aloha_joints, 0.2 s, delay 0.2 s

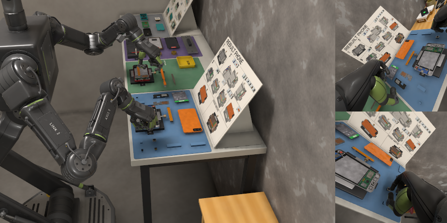R joints 35 35 -51 128 18 -100 62, 424 -128 52, 1 0 -100, 100 -6 1, 0, tips 18 36 106, 19 57 107, 6 44 71, -10 40 63, -21 39 58. L joints 43 40 -30 119 53 -91 18, 473 171 144, 0 0 -100, -87 49 0, 25, tips 16 -19 106, 17 -75 108, 7 -44 75, -10 -40 66, -21 -39 59. Torso joints 392. Base. Camera 372 -1207 868, 10 82 -56, 99 -13 -1
[0.744, 0.694, -0.517, 2.069, 0.920, -1.582, 0.321, 0.26, 0.016, -0.019, 0.106, 0.017, -0.075, 0.108, 0.007, -0.044, 0.075, -0.010, -0.040, 0.066, -0.021, -0.039, 0.059, 0.613, 0.604, -0.884, 2.236, 0.316, -1.739, 1.078, 0.00, 0.018, 0.036, 0.106, 0.019, 0.057, 0.107, 0.006, 0.044, 0.071, -0.010, 0.040, 0.063, -0.021, 0.039, 0.058, 0.392, 0.000, 0.000, 0.000]

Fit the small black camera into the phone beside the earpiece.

[0.746, 0.693, -0.517, 2.067, 0.921, -1.583, 0.320, 0.26, 0.016, -0.020, 0.107, 0.016, -0.075, 0.108, 0.007, -0.044, 0.075, -0.010, -0.040, 0.066, -0.021, -0.039, 0.059, 0.469, 0.865, -0.768, 2.322, 0.390, -1.566, 1.066, 0.00, 0.018, 0.036, 0.106, 0.018, 0.058, 0.107, 0.006, 0.044, 0.073, -0.010, 0.039, 0.065, -0.021, 0.039, 0.058, 0.391, 0.000, 0.000, 0.000]
